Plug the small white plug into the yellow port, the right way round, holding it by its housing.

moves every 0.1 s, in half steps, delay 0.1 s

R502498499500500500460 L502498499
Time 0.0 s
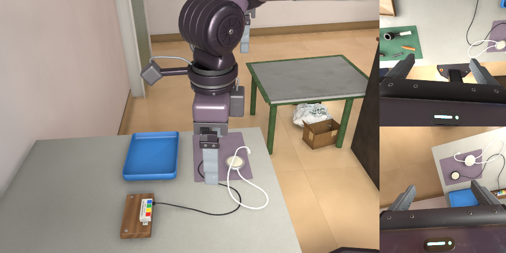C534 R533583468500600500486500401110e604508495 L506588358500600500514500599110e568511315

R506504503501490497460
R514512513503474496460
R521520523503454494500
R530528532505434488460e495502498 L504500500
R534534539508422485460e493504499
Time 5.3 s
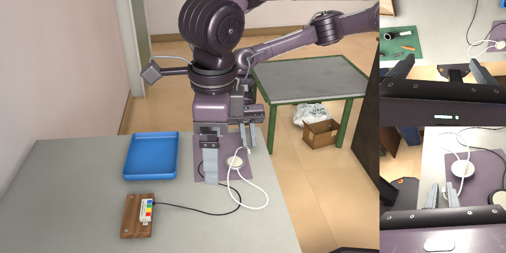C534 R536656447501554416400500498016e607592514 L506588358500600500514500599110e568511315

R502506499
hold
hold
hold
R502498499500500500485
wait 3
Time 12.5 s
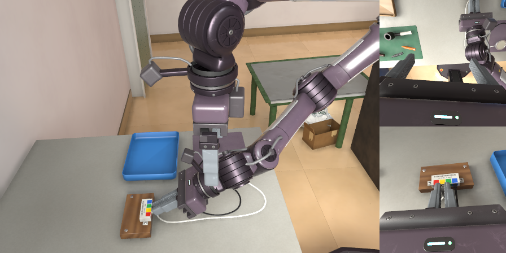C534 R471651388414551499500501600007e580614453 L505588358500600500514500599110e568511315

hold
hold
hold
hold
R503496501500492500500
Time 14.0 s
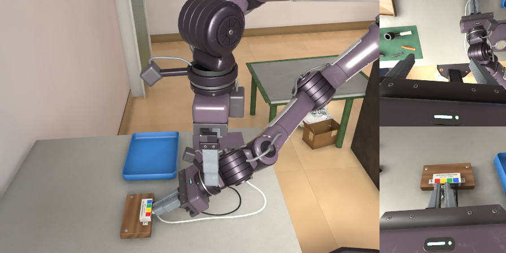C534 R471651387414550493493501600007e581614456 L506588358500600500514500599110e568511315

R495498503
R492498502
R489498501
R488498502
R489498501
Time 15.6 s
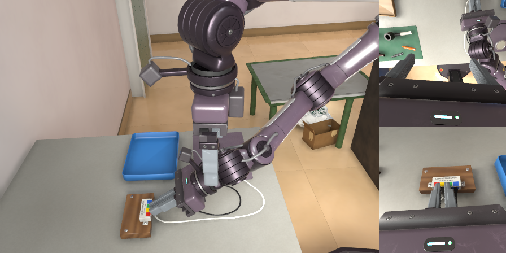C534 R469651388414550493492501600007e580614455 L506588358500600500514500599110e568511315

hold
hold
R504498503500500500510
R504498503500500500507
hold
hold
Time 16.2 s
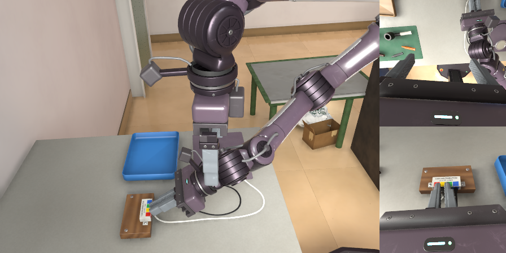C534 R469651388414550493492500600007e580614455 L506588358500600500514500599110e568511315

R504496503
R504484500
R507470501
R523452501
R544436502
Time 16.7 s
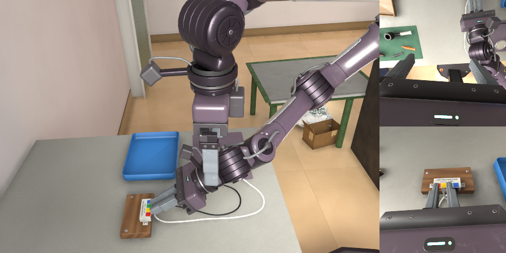C534 R470648387414550493492500600014e580614456 L506588358500600500514500599110e568511315

R559432501
R564436503
R554450504
R537466501
R519482501
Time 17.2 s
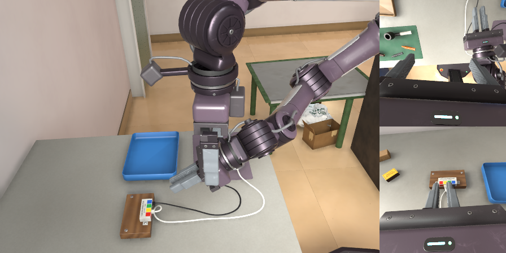C534 R484632388414550493492501600014e582613466 L506588358500600500514500599110e568511315

R507494501
hold
hold
hold
hold
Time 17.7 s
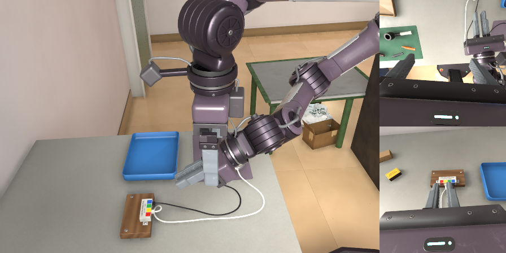C534 R486630388414550493492500600014e581613467 L506588358500600500514500599110e568511315

hold
hold
hold
hold
hold
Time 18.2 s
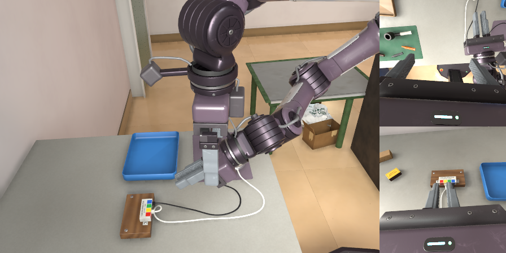C534 R486630388414550493492500600014e581613467 L506588358500600500514500599110e568511315

done
